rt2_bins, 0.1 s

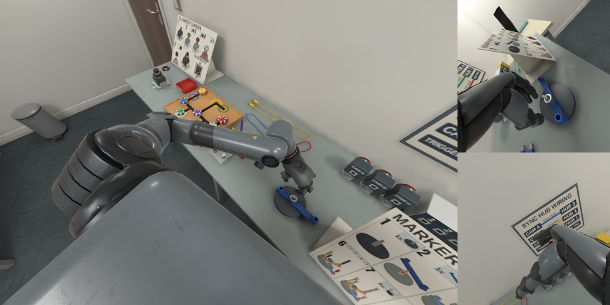R 493 -277 500, 59 67 -45, 70 -70 -12, 96, tips 17 -13 122, 29 106 123, 6 107 125, -18 107 121. L 403 -19 115, 17 -5 -98, 13 99 -3, 34, tips 17 -21 124, 26 -72 124, 6 -72 125, -13 -40 66. Base. Head 37 57. Camera 106 42 636, 43 33 -84, 61 -79 0

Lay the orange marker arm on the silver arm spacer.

0 128 128 128 128 128 128 0 128 128 128 128 128 128 128 128 128 128 128 128 130 133 128 128 128 143 164 128 128 128 128 128 128 128 128 128 128 128 128 128 128 128 128 128
